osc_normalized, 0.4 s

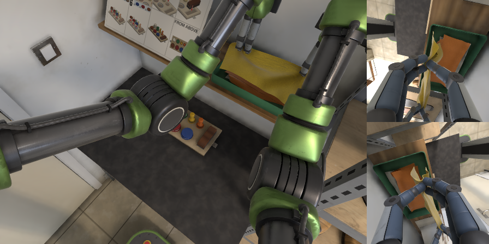R 708 -94 597, -12 0 -99, -98 16 12, 0, tips 0 -13 143, 12 -1 144, -12 0 145. L 707 81 595, -12 -1 -99, 99 10 -12, 0, tips 0 5 146, 12 -9 146, -12 -7 147. Base. Camera 212 -66 991, 43 30 -85, 59 -81 1

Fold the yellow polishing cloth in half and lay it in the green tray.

[-0.008, -0.008, -0.075, 0.000, 0.000, 0.000, 1.00, 0.000, 0.000, 0.000, 0.000, 0.000, 0.000, 0.000, 0.000, 0.000, -0.004, -0.007, -0.077, 0.000, 0.000, 0.000, 1.00, 0.000, 0.000, 0.000, 0.000, 0.000, 0.000, 0.000, 0.000, 0.000, 0.000, 0.000, 0.000]
